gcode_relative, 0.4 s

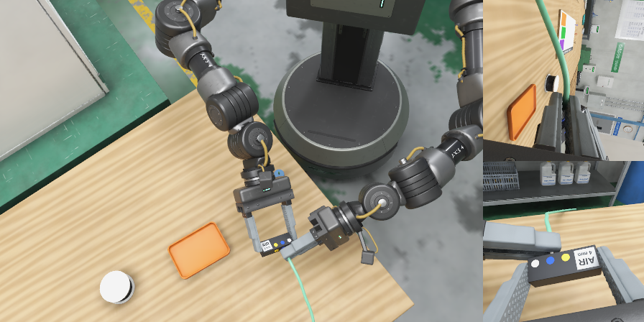R 797 -25 988, 78 44 -45, 60 -74 31, 69. L 816 7 982, 67 -72 -21, 3 -25 97, 6. Camera 1005 80 1934, -35 -21 -91, -28 95 -12

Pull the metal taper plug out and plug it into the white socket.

T1 G91 G1 X0.0 Y0.1 Z0.0 A0.0 B0.0 C0.0 S59.3
T2 G91 G1 X8.7 Y7.1 Z1.6 A0.0 B0.0 C0.0 S0.2
